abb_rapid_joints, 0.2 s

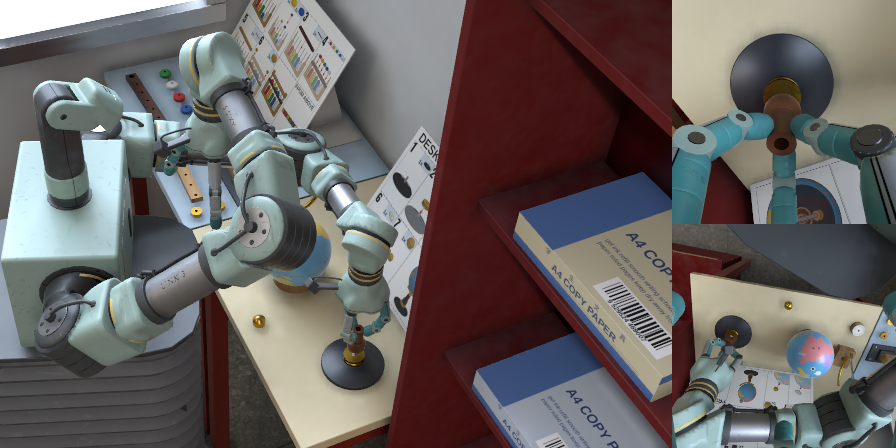R joints 128 9 -65 105 -92 132 152, 251 6 427, 0 0 -100, 0 100 0, 142, tips 0 -82 147, 71 41 147, -71 41 147. L joints 82 5 -78 83 -143 125 147, 502 -39 102, 0 0 -100, -42 91 0, 15, tips 0 14 146, 14 -9 146, -14 -8 146. Torso joints 313. Base. Camera 243 -1192 1533, 12 70 -70, 99 -11 7
T_ROB_R: MoveAbsJ [128.3,9.2,-65.0,104.8,-92.2,132.0,152.4], vmax, fine, tool0;
T_ROB_R: g_MoveTo 142.1;
T_ROB_R: Set_thumb [0.0,-81.8,146.7];
T_ROB_R: Set_index [70.7,40.8,146.7];
T_ROB_R: Set_middle [-70.7,40.8,146.7];
T_ROB_L: MoveAbsJ [82.3,5.1,-77.6,83.0,-143.2,125.3,146.8], vmax, fine, tool0;
T_ROB_L: g_MoveTo 15.4;
T_ROB_L: Set_thumb [0.0,14.0,145.7];
T_ROB_L: Set_index [14.1,-9.2,145.5];
T_ROB_L: Set_middle [-14.1,-7.9,146.0];
Set_torso [313.4];
Set_base [0.0,0.0,0.0];

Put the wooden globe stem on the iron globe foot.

T_ROB_L: MoveAbsJ [81.7,5.3,-77.8,83.3,-143.5,125.0,147.1], vmax, fine, tool0;
T_ROB_L: g_MoveTo 0.5;
T_ROB_L: Set_thumb [0.0,-5.5,134.9];
T_ROB_L: Set_index [-11.7,4.2,128.1];
T_ROB_L: Set_middle [11.9,6.3,128.0];
Set_base [0.0,0.2,0.0];
